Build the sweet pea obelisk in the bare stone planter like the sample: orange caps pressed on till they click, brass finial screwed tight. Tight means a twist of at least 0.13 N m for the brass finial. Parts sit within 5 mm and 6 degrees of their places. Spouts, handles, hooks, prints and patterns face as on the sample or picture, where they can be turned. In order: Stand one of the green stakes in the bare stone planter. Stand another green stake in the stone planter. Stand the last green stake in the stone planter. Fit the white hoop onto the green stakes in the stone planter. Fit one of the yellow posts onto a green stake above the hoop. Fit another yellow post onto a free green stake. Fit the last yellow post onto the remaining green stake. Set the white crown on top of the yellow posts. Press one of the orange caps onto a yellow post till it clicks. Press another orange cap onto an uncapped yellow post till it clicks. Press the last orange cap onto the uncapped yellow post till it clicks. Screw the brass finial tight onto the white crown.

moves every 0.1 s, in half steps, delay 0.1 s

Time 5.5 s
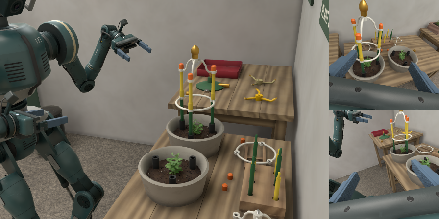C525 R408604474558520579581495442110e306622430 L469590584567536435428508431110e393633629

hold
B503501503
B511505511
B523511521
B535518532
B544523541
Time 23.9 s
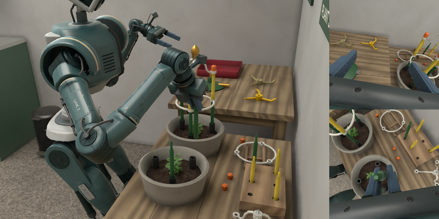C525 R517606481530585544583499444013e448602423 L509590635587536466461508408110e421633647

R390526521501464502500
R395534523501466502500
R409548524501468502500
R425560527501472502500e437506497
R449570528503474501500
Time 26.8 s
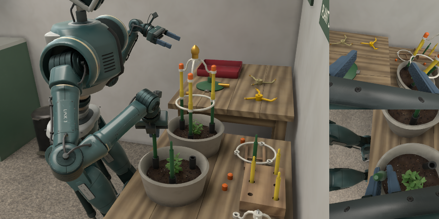C525 R483645505503585552600500493013e427618427 L508590635587536466461508408110e421633646

R500542500
R498526501
hold
R500510500
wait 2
R500506500
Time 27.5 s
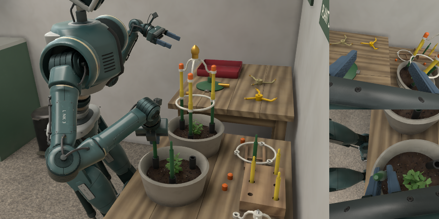C525 R483650505504585552600500493013e426619428 L508590635587536466461508408110e421633646

R500502500500500500510
R500502500500500500509
hold
hold
R500496496500500500507
R500484478498504501500e491488488
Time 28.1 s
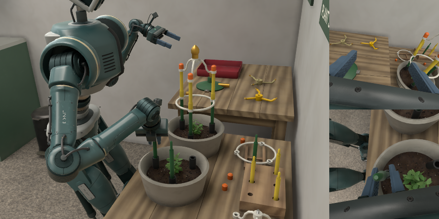C525 R483650504504585552600500493022e425619428 L509590635587536466461508408110e421633647

R502468456498508501517e484470476
R516452442499514503500
R535444440499520503500
R557442448496526501500
R577442462496530501500
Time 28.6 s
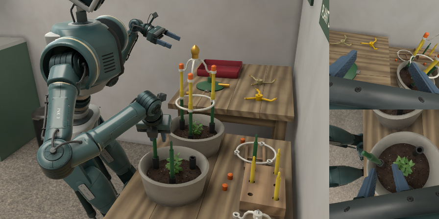C525 R490638491510586550597501478039e425611422 L509590635587536466461508408110e421633647

R595448479497532503500
R606456491495534504500
R612466502495538504500
R614472507494540502500
R616482511494538502500
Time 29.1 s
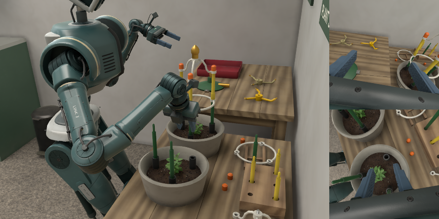C525 R515627489521588542587503451039e445613427 L509590635587536466461508408110e421633647

R616492513494538502500e591500557
R615504514494538502500e581500561
R613516514494538502500
R610532513494536502500
R605546511496534500500
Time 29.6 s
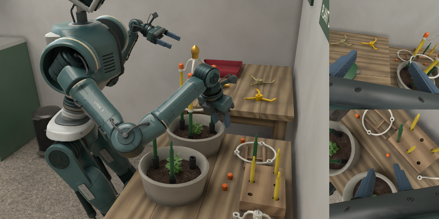C525 R548628493530591527563502422039e472611446 L509590635587536466461508408110e421633647

R596558510496530500500
R585564510496526500500
R566558509496520500500
R546544508497514499500
R523524504
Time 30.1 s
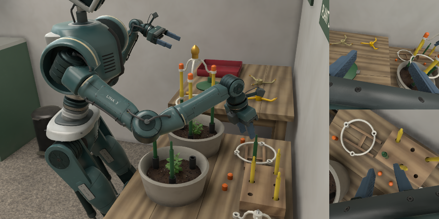C525 R568641495534592517544500410039e481609459 L509590635587536466461508408110e421633647

hold
hold
hold
hold
hold
R505518502500500500497
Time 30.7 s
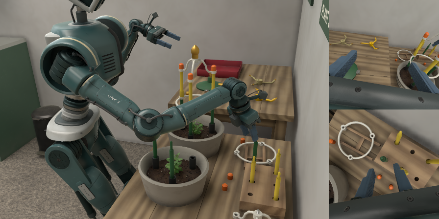C525 R569642495535592517544500410039e481609460 L509590635587536466461508408110e421633647

R513538506500500500493
R521556511
R524560512500500500497
R521556511
R518548508498500501496
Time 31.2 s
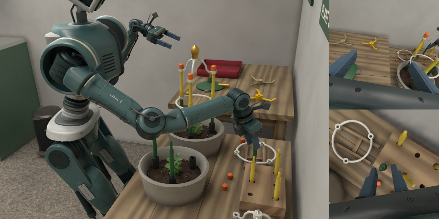C525 R574656498535592517544500410029e483610466 L509590635587536466461508408110e421633647

R513538506
R511528506
R505516502
hold
hold
